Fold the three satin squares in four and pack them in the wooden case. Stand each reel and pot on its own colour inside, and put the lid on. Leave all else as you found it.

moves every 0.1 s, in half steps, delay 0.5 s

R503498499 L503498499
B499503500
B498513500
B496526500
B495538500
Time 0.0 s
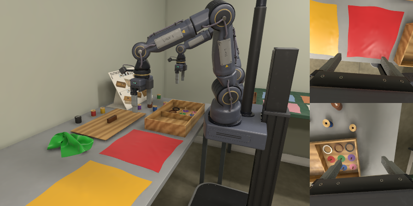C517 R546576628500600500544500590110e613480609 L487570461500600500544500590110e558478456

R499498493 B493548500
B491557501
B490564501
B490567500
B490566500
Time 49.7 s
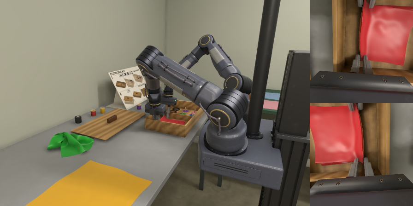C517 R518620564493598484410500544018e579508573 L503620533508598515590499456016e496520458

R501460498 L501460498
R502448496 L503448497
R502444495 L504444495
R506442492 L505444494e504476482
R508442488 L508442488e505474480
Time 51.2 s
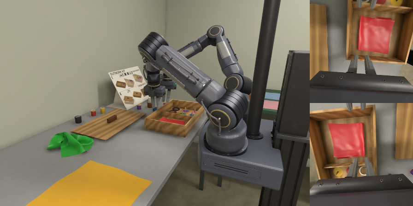C517 R517593561493598484410500544018e588495565 L502593531508598515590499456018e499508449

B500503500
B500510500
B500520500
L499498493 B500531500
B500542500
B500551499
B500557499
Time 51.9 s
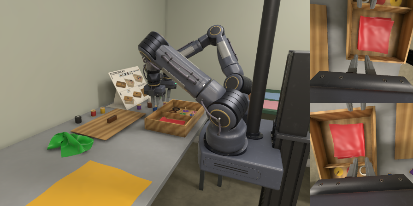C517 R517593561493598484410501544018e588495564 L502593531508599515590499456018e499507448

B500564500
B500568500
B501571500
B501572499
B500570499
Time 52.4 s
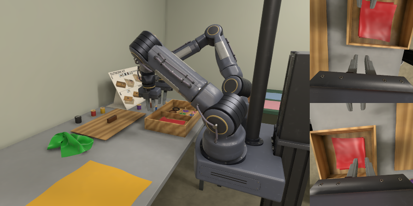C517 R509593545493598484410501544018e581495549 L494593515508598515590499456018e491507432

B500567499
B500562500
B500557500
B500547500
B500538500
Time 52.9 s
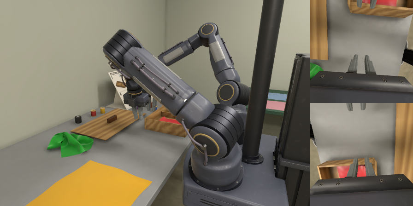C517 R494593514493598484410500544018e565495518 L479593484508598515590499456018e476507402

B500528500
B500517500
hold
hold
hold
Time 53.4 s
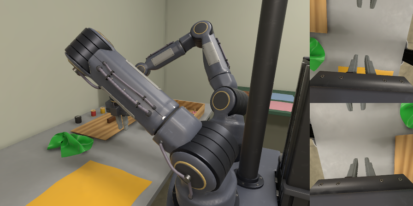C517 R480593486493599484410501544018e552495490 L465593456508598515590499455018e462507374

hold
hold
R506498483500506500526 L489498486500494500527
R510498467503514499500 L476498476498486499500
R516500446503524497500 L458500461497476501500
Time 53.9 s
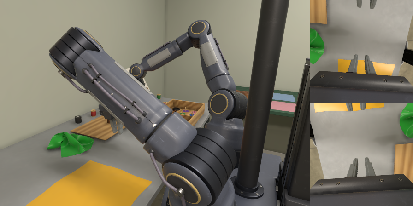C517 R477593480493598484410501544018e548495483 L462593449508598515590499455018e459507367

R515500432503530497500 L449500453497470501500
R518500427503532497500 L443500448497466501500
R516500426503532497500 L444502448496466500500
R516502426502532496500 L447504452495468502500
R513502429502532496500 L450504455495468502500
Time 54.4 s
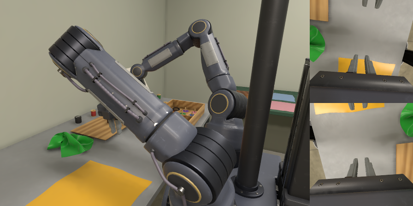C517 R478593477492599485412501548018e549493482 L460593448508599515591499460018e458506365

R513504429503534497500 L453502459496466500500
R509504427503534497500 L456504460496466500500
R505504430503534497500 L461504465497466501500
R503504431503534497500 L464504468497468503500
R501506430502534496500 L467506472496466500500
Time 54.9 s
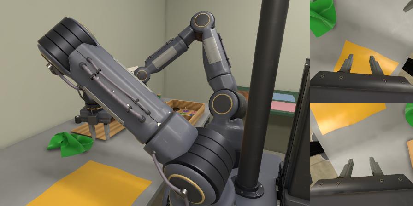C517 R482594459491599490429501570044e548487473 L446594435503599513599499487045e458503357

R499506429501534498500 L472506474496466500500
R496508428501534498500 L476508476496466498500
R493510424499532497500 L479508479498468499500
R488512420499532497500 L477514478496468498500e492510499
R489514418500534496500 L478514481496468498500
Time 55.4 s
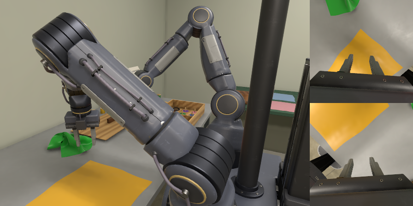C517 R484595442492600496453500588044e542484465 L435595426499599510599499517045e458502354

R489516418500534496500 L480516482496468498500
R487518417499534497500 L480516482498466499500
R485518421499534497500 L481520483499466497500
R486520425499532497500 L483520484499466497500
R488522431499532497500 L487522485496468498500
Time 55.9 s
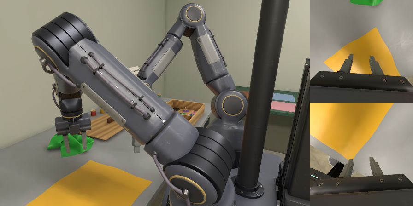C517 R482598422494600498481500598044e531483454 L428598420498600506589499545045e458502353

R490524436499532497500 L488522488496468498500
R490524445499534497500e465522451 L492524490496468498500
R491526452499532497500e469522457 L492524490498468499500
R493526462499528497500e474522462 L494526493498472499500
R494528471500522500500e477520468 L494528495498476499500
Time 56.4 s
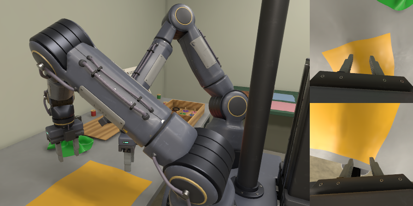C517 R478603402497600500511500599044e518486438 L422603416499600504572498570045e456504354

R496532476500514500500e476522471 L495532496
R498538481 L498538495
R498542486 L500542496
R499544488 L499544497500500500500
R499538493 L500536500
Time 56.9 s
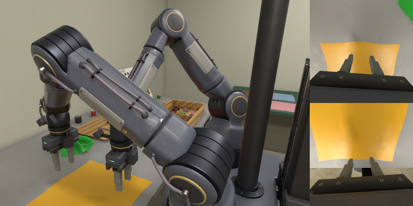C517 R475609388500600500538500592044e510491425 L419609413500600501550500587045e455507357

R502528496 L501528498
R503512499 L502512501
hold
hold
hold
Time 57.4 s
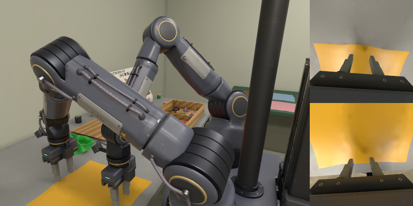C517 R474620383500600500544499590044e504498418 L418620412500600500544500590045e452512360

hold
hold
hold
R501498503 L502498501
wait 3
R504500502
R504504502 L502502501
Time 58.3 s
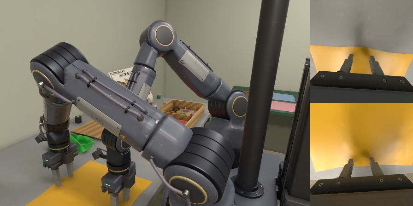C517 R474624383500600500544500590044e502500416 L418623412500600500544500590045e451515361

R502504501 L502504501
R503504499 L502506501
R503504499 L503504499
R502504501 L503504499
R500504500 L502504501
R502504501 L502506501
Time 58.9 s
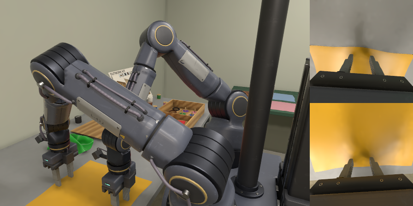C517 R474624383500600500544500590044e502500416 L418624412500600500544500590045e451515361

R503504499
hold
hold
L503504499
hold
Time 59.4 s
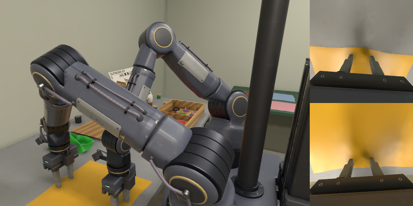C517 R474625383500600500544500590044e502501416 L418625412500600500544500590045e451516362

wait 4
R502502501500500500493 L502504501500500500493
hold
R502504501
R503504499500500500504 L503504499500500500504
R502504501500500500504 L503506499500500500504
R504504502500500500504 L503504499500500500504
hold
R504504502500500500504 L503504499500500500493
R503504499500500500504
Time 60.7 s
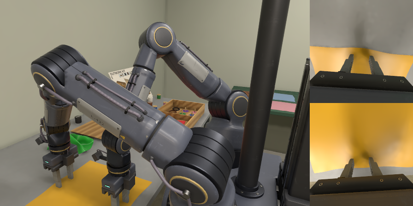C517 R474625383500600500544500590037e501501416 L418625412500600500544500590038e451516362

R503504499500500500504 L504506500500500500493
R503504499500500500504
R504504502500500500504 L503504499500500500493
R504504502500500500504
R504504502500500500504 L503504499500500500496
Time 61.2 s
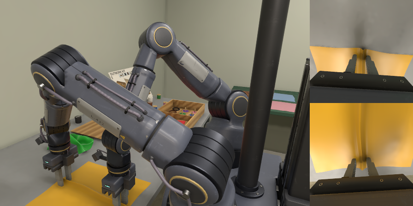C517 R474625383500600500544500590026e501501416 L418625412500600500544500590026e451516362

R502504501500500500504
R502504501500500500504 L503504499500500500497
R502504501500500500504
R503504499500500500504 L503504499498500499497
R503504499500500500504
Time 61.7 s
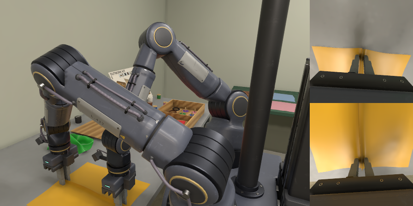C517 R474625383500600500544500590011e501501416 L418625412499600500544500590007e451516362

R503504499500500500504
L503506499500500500504
hold
L503504499
hold
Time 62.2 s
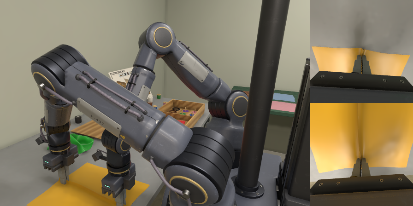C517 R474625383500600500544500590002e501501416 L418625412500600500544500590002e451516362

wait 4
R503492499 L503494499
R504480500 L503482499
R504464500 L503462499
R504450502 L503448499
R502446501 L503444499
R502446501 L502444501
R503448499 L502446501
R503444499 L501446498
R503446499 L501446498
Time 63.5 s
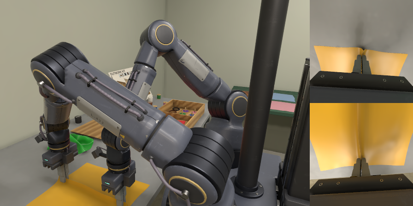C517 R474621383500600500544500590002e503499417 L418622412500600500544500590002e452514361

R502446501 L501444498
R504446502 L502446501501500498500
R504446502 L502446501
R503446499 L503446499
R503448499 L501446498
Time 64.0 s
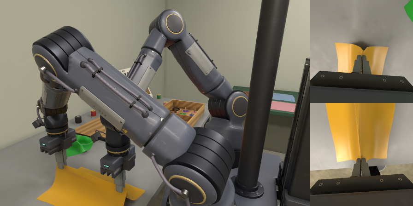C517 R474608383500600500544500590002e510491422 L418608412500600500544500590002e455506357

R503456499 L501456498
R502468501 L500466500
R502484501 L503482499
hold
hold
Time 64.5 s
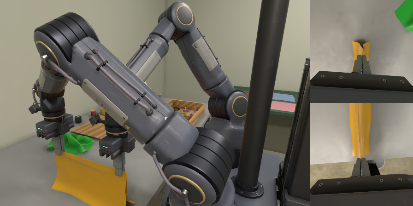C517 R474594383500600500544500590002e517486426 L418594411501600500544499590002e459501354

L502500501
hold
hold
hold
hold
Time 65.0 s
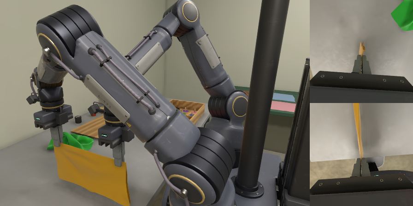C517 R474587383500600500544500590002e521484428 L418587411501600500544500590002e461498353

hold
hold
hold
B500499500
B500493500
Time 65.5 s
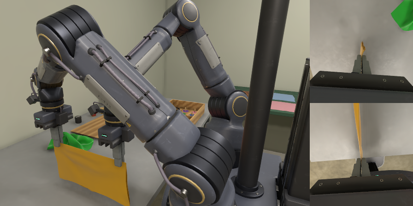C517 R474587383500600500544500590002e521484428 L418587411501600500544500590002e461498353

R504498502 B500482500
R505498504499500502500 B500469500
B500458500
B500448500
B500440501
B501435501
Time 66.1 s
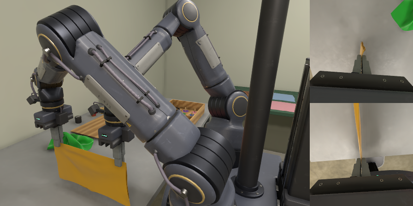C517 R474587384501600500544500590002e521484428 L418587412501600500544499590002e461498354

R503498499 B501432500
B500431500
B500435500
B500440500
B500447500
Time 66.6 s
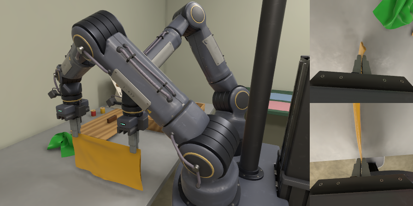C517 R484587404500600500544500590002e531483449 L428587432501600500544500590002e471498374

B500456500
B500466500
B500479500
B500491500
hold
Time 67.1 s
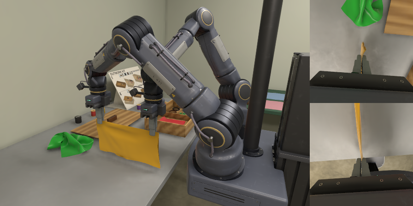C517 R499587435500600500544500590002e546483479 L443587463501600500544500590002e486498404

hold
hold
hold
hold
hold
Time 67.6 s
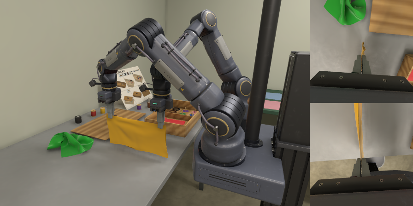C517 R506587449500600499544501590002e553483493 L450587477501600500544500590002e493498418

hold
hold
hold
hold
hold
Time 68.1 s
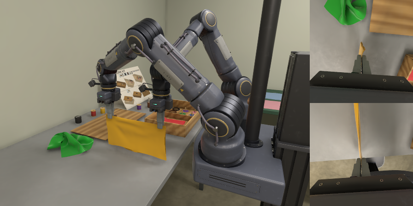C517 R506587448500600500544500590002e553483493 L449587476501600500544500590002e493498418

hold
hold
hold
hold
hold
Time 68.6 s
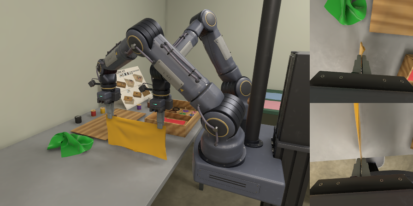C517 R506587448500600500544500590002e553483493 L449587476501600500544500590002e493498418

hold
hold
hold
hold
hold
